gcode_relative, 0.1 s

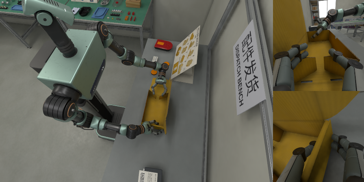R 500 -97 43, 70 47 -53, 38 -88 -28, 13, tips 0 9 135, 12 40 148, -12 39 147. L 460 137 89, -3 -99 -12, -99 5 -13, 53, tips 0 35 145, 12 -35 147, -12 -34 147. Base. Camera 484 -371 1076, -18 44 -88, 97 22 -9

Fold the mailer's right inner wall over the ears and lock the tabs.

T1 G91 G1 X-0.8 Y0.7 Z-5.7 A0.0 B0.0 C0.0 S0.6
T2 G91 G1 X0.0 Y0.0 Z0.0 A0.0 B0.0 C0.0 S54.4
